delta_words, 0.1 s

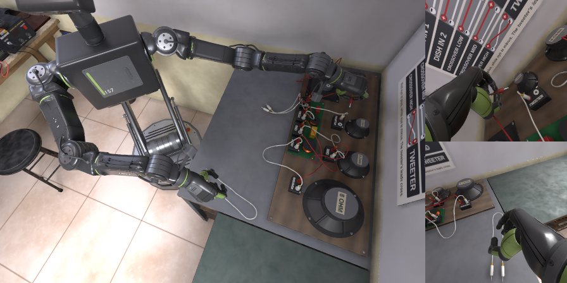R -36 685 210, 47 76 45, 54 15 -83, 11, tips 18 28 107, 18 65 107, 7 44 74, -10 40 66, -22 39 59. L 467 673 510, 44 89 13, -82 34 46, 0, tips 18 -35 106, 19 -56 108, 7 -45 64, -10 -42 57, -22 -41 52. Base. Camera 807, -8 88 46, 100 9 0

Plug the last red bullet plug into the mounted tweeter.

R right 0 open 1t500500500i500500500m500500499r500500500l501500500 L left 3 near 25 tipaway 17 cw 16 tipright 8 open 1t501493497i501505497m500500499r499499499l500499499
